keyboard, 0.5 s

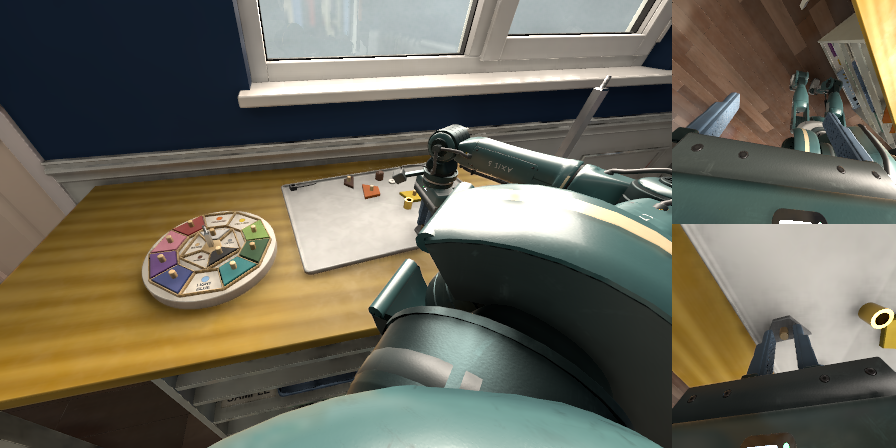R 221 414 491, 0 100 0, -14 0 99, 24. L -386 22 -179, 0 100 0, 61 0 79, 110. Base. Head -52 40. Camera 446, 0 64 77, 100 0 0

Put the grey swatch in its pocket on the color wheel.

R> f3 x24
